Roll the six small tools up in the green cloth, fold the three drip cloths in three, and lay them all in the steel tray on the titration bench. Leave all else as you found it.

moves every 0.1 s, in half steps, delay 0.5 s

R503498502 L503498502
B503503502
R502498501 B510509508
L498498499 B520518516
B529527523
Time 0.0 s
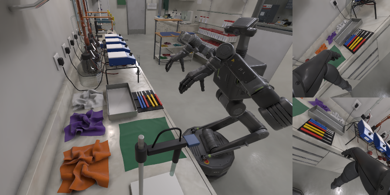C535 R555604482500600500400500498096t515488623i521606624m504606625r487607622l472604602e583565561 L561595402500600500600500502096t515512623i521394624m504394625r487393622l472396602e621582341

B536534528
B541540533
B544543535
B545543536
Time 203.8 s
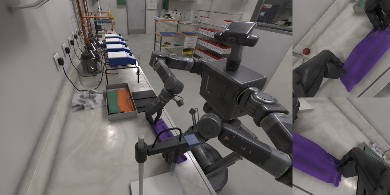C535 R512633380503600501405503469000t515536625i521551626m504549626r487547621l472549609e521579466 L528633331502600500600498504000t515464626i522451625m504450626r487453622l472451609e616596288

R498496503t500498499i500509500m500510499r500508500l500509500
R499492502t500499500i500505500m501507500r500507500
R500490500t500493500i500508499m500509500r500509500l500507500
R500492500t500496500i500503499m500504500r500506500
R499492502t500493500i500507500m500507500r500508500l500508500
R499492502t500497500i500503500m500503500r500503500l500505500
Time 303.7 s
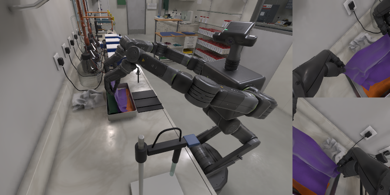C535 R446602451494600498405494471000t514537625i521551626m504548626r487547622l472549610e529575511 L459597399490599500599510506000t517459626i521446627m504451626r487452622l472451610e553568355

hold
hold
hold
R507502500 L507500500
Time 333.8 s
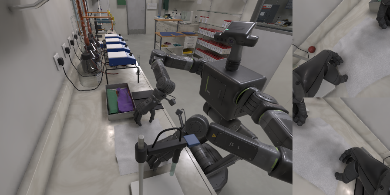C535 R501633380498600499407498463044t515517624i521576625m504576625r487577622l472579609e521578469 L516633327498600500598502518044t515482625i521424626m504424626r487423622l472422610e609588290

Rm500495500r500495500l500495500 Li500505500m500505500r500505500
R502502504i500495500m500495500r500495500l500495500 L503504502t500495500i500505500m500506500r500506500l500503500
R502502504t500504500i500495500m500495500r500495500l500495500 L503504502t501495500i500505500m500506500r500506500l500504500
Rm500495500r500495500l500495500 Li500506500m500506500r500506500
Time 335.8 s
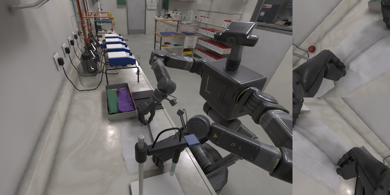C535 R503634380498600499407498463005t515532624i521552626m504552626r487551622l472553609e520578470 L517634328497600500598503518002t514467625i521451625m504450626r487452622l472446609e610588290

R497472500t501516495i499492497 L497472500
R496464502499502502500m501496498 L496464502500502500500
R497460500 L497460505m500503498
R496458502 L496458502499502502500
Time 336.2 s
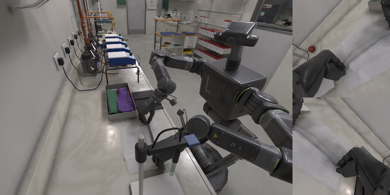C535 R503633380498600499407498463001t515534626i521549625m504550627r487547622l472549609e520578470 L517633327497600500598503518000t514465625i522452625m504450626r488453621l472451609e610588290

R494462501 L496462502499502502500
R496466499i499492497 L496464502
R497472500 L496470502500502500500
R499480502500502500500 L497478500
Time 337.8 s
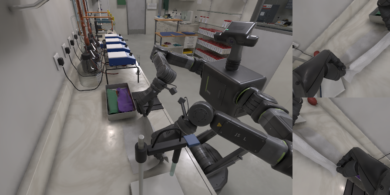C535 R500618380498600499407497464000t516536625i522549625m505547625r487547622l472549609e522571469 L515618327497600500599503515000t514465625i522452625m504452625r488453621l473451609e607584291

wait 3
R499490502 L499488502e499488502
R494480501499500502500 L494480501
R492472501 L492474501
R492470501 L490470500500502500500
R489466502 L489464502
R486462502 L486462502
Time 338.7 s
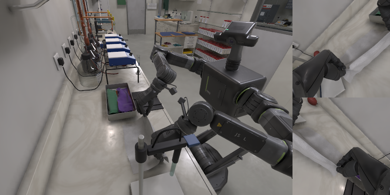C535 R500618380498600499407498464000t516536625i522549625m505547625r487547622l472549609e522571469 L515618327497600500599503515000t514465625i522452625m504452625r488453621l473451609e607584291

R486458502500500503500 L484458501499500502500
R486458502 L484456501
R484458501 L486456502500502503500
R483458503 L485458504
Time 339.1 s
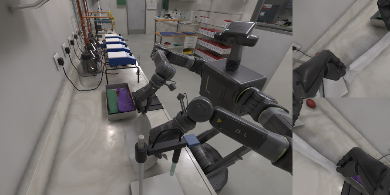C535 R498613379497600499407497464000t516536625i522549625m505547625r487547622l472549609e523569469 L513614327497600500599503514000t514465625i522452625m504452625r488453621l473451609e606581292

R485460504499500502500 L483458503
R485460504 L484460506
R483458507 L484460508499502502500
R483458510 L483458510e481476516
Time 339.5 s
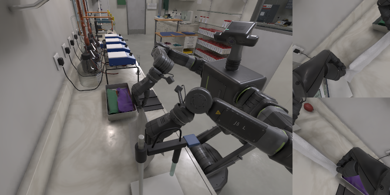C535 R494604379496600499407496464000t516536625i522549625m505547625r487547622l472549609e524565468 L509604327496600500599504514000t514465625i522452625m504452625r488453621l473451609e602578294

R481456516499502502500 L481454513499500502500
R480454520 L479452519
R478456524 L478456524499502502500
R477464525499502502500 L479462526
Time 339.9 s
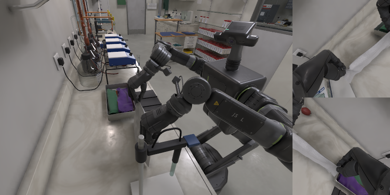C535 R490595379495600499407495464000t516536625i522549625m505547625r487547622l472549609e526562467 L505596327495600500599504513000t514465625i522452625m504452625r488453621l473451609e598575296

R477470528 L477470525500500503500
R477478528 L479480526500500503500
R477488528499500502500 L477488528
R478494531 L478494531499502502500
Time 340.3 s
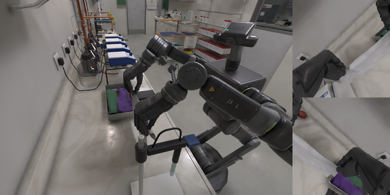C535 R486586382495600498407495465000t516536625i522549625m505547625r487547622l472549609e527559468 L500586330495600500599505512000t514465625i522452625m504452625r488453621l473451609e593569300

R477498535499502502500 L477498535
R476498537500502503500 L475498539500500503500
R475498541 L474496540500500503500e473486527
R474498543 L474496543
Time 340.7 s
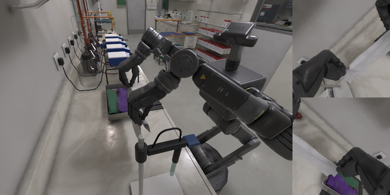C535 R481581387494600498406494466000t516536625i522549625m505547625r487547622l472549609e528558470 L495581335494600500599506511000t514465625i522452625m504452625r488453621l473451609e587566305

R473496547499500502500 L475494546498502503500
R472496549499502502500 L472498549
R472496549499502502500 L469496549500500503500
R471498551 L471496551500500503500
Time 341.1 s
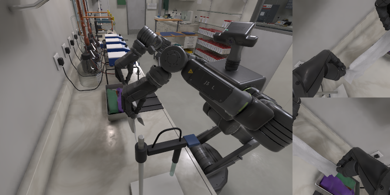C535 R475581394493600498406492467000t516536625i522549625m505547625r487547622l472549609e527559475 L489581342493600500599507511000t514465625i522452625m504452625r488453621l473451609e582565310

R470498552499500502500 L473498552500502503500
R472498553 L473498552500502503500
R473496552500502503500 L471498551500500503500
R473496552500502503500 L472496553499500504500e471492548
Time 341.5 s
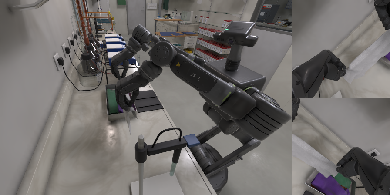C535 R468580405492600497406491467000t516536625i522549625m505547625r487547622l472549609e526560482 L482580352491600499599509509000t514465625i522452625m504452625r488453621l473451609e576562316

R473498552 L473496552e474488550
R473498552499500502500 L474496550
R474496550 L474498550500500503500
R475498549499502502500 L475498549500502503500
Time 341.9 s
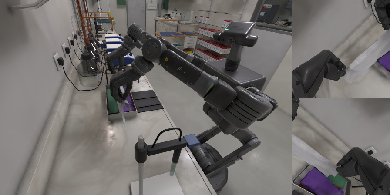C535 R461580416491600497406490468000t516536625i522549625m505547625r487547622l472549609e526562489 L475580363490599500599510509000t514465625i522452625m504452625r488453621l473451609e569562325

R476498547500502503500 L477498545
R477496545500500503500 L479498544500500503500
R480496542 L480496542
R482498539 L481496540499500502500
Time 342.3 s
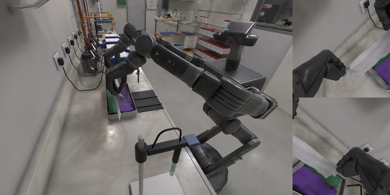C535 R454580427490599497406489468000t516536625i522549625m505547625r487547622l472549609e526564495 L469580375488599499599512509000t514465625i522452625m504452625r488453621l473451609e563560335

R483498537 L483498537
R484496533499500502500 L484498533500500503500
R486496530 L486498530
R489496526500502503500 L489498526500500503500
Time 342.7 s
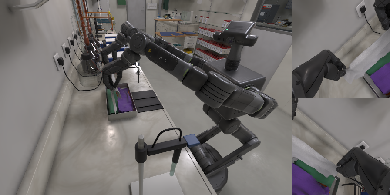C535 R448580438488599496406488469000t516536625i522549625m505547625r487547622l472549609e527566500 L463580385487599500599513508000t514465625i522452625m504452625r488453621l473451609e558560346

R491496523 L492498521
R494496518 L496498517499500502500
L499498509
R502498501
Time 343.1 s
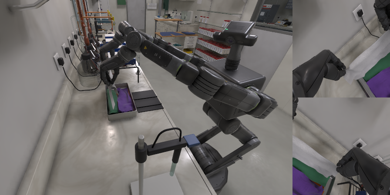C535 R445580445488599496406487469000t516536625i522549625m505547625r487547622l472549609e527567502 L459580393486599499599514508000t514465625i522452625m504452625r488453621l473451609e555561357

hold
hold
hold
hold
